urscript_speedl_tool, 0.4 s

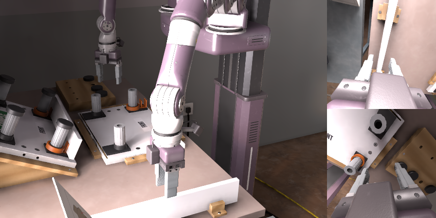R -213 537 1522, 2 100 0, -95 2 31, 70. L 12 558 810, 0 100 0, -41 0 91, 43. Base. Camera 671, 0 40 92, 100 -1 0

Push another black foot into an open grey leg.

speedl(in_tool([-0.098, 0.140, 0.077, -0.01, 0.00, 0.08]), a=5) # right
rq_move(64) # right
speedl(in_tool([0.000, 0.000, 0.000, 0.00, 0.00, 0.00]), a=5) # left
rq_move(137) # left
set_base([0.000, 0.000, 0.000])
